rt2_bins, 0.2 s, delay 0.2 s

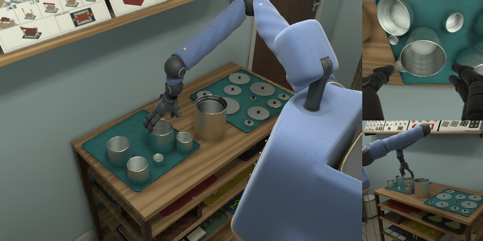R 753 -165 1010, 38 -6 -92, 17 98 1, 125, tips 0 -74 177, 15 73 178, -15 73 178. Base. Camera -160 812 2081, 49 -61 -63, -78 -62 -1

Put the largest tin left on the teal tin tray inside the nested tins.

0 128 128 131 130 141 142 81 128 138 128 128 119 128 128 119 128 128 128 128
